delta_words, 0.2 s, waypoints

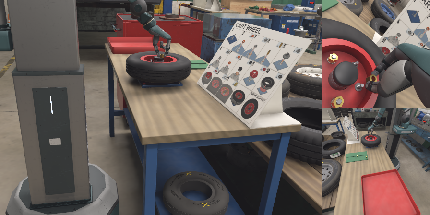R 17 315 1399, 0 100 0, 100 0 6, 4, tips 15 34 124, 16 61 125, 7 45 62. Base. Camera 1261, 2 39 92, 100 -5 0

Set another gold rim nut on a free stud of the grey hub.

R right 1 near 1 close 4t500510497i500490497m500500501 B500500500
